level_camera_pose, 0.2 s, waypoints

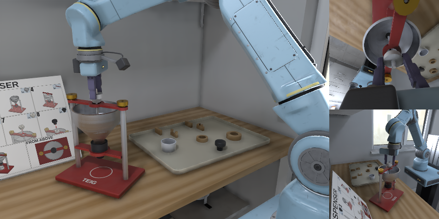R -188 178 699, 1 100 0, 9 0 100, 35. Base. Camera 441, 0 30 95, 100 -1 0
R453545425501600500509500600035 B500500500

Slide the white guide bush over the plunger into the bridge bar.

R453546425501600500509500600000
